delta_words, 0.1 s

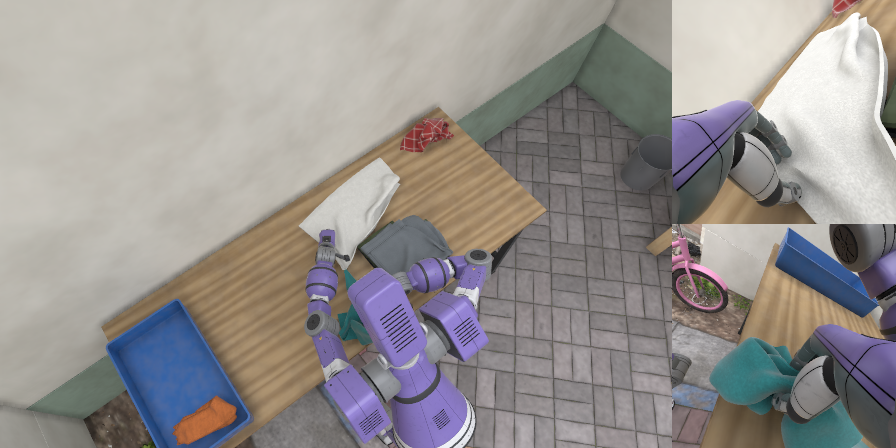R 56 1887 510, 2 100 -3, -93 1 -36, 9, tips 15 38 123, 16 62 125, 4 61 124, -13 58 121. L -111 1963 842, 0 99 15, 3 15 -99, 32, tips 15 -22 125, 21 -69 126, 4 -69 126, -12 -70 121. Base. Camera 1983, -4 90 43, 100 5 0

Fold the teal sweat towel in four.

R right 3 near 6 tipnear 1 ccw 2 tipright 1 close 9t505533483i504476491m500490496r501494498 L left 3 down 14 near 3 tipaway 0 open 5t501505501i500500500m500499499r500500500 B500500500
